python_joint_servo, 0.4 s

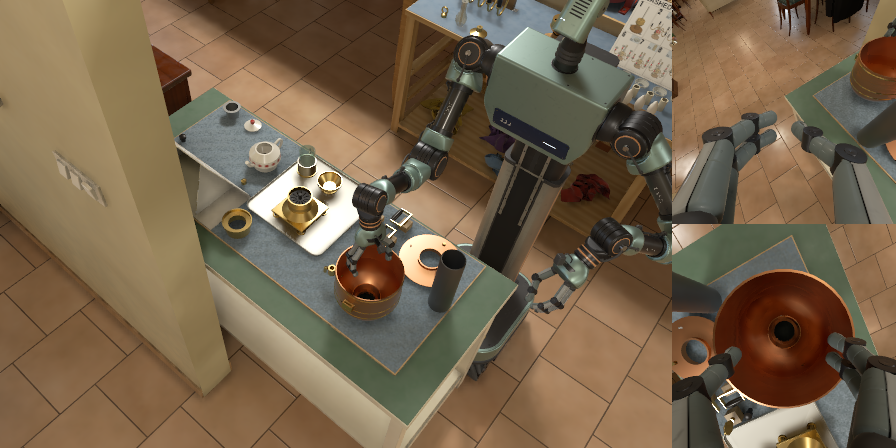R joints 35 -5 79 7 -108 30, 601 -158 229, 9 18 -98, 91 -42 0, 94, tips 0 -56 145, 12 55 146, -12 55 147. L joints 0 50 136 45 -70 89, 511 265 377, 72 -26 -65, -52 -82 -24, 15, tips 0 17 146, 12 -16 147, -12 -15 147. Torso joints 834. Base. Camera 1432 341 1664, -48 -37 -80, -64 77 4
right.servo_j([0.607, -0.085, 1.382, 0.118, -1.890, 0.517])
right.gripper.move(0.094)
right.move_thumb(0.000, -0.056, 0.145)
right.move_index(0.012, 0.055, 0.146)
right.move_middle(-0.012, 0.055, 0.147)
left.servo_j([-0.004, 0.879, 2.377, 0.783, -1.215, 1.553])
left.gripper.move(0.015)
left.move_thumb(0.000, 0.017, 0.146)
left.move_index(0.012, -0.016, 0.147)
left.move_middle(-0.012, -0.015, 0.147)
torso.move(0.834)
base.move(0.000, 0.000, 0.000)

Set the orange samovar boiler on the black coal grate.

right.servo_j([0.605, -0.090, 1.361, 0.104, -1.873, 0.512])
right.move_middle(-0.012, 0.056, 0.147)
left.servo_j([-0.004, 0.874, 2.376, 0.780, -1.217, 1.549])
left.move_index(0.012, -0.015, 0.147)
